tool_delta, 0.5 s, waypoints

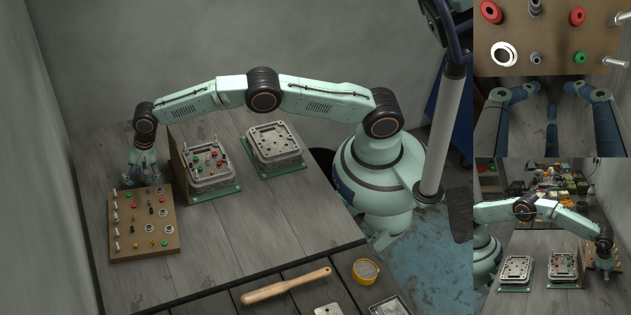R -308 1252 1089, -20 98 -8, -95 -17 28, 43, tips 0 -30 147, 25 15 146, -25 14 146. Base. Camera 1287, 0 73 69, 100 -1 0

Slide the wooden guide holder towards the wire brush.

R521486516501499500501t500500500i500500500m500500500
